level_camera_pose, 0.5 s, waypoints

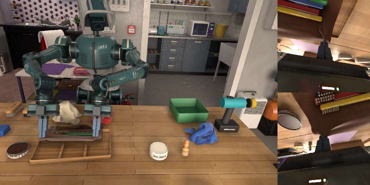R -359 499 620, 6 84 -54, 99 0 11, 2. L -151 503 646, -3 86 -51, 100 5 2, 1. Base. Camera 604, 2 43 90, 100 -6 0
R410625405506584446599500511002 L462626412497586449600505502001 B500500500

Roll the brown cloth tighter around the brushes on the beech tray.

R410619407506583444599500512002 L462620414501584447600500502000
